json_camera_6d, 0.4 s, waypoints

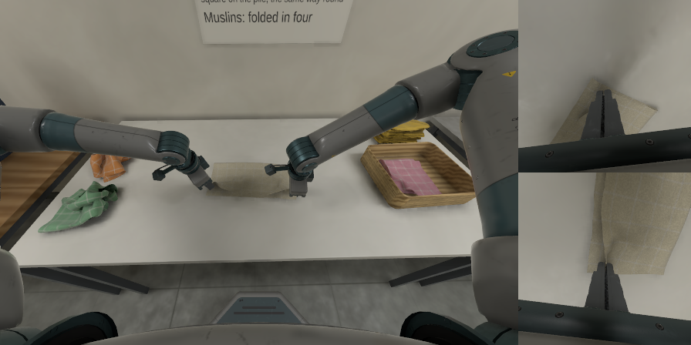R 128 67 668, 7 43 90, 7 -90 42, 2. L -190 50 682, 11 43 90, -62 -67 40, 2. Base. Head 0 49. Camera 574, 0 -66 -75
{"right": {"position": [0.128, 0.067, 0.668], "rotation": [-0.995, -0.034, 0.096, 0.072, -0.904, 0.422], "gripper": 0.002}, "left": {"position": [-0.190, 0.050, 0.682], "rotation": [-0.773, 0.603, -0.196, -0.625, -0.672, 0.397], "gripper": 0.002}, "base": [0.000, 0.000, 0.000], "head": [-0.001, 0.850]}

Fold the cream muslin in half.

{"right": {"position": [0.129, 0.070, 0.668], "rotation": [-0.995, -0.030, 0.098, 0.072, -0.889, 0.452], "gripper": 0.017}, "left": {"position": [-0.190, 0.053, 0.681], "rotation": [-0.774, 0.595, -0.217, -0.624, -0.661, 0.417], "gripper": 0.017}, "base": [0.000, 0.000, 0.000], "head": [-0.001, 0.848]}
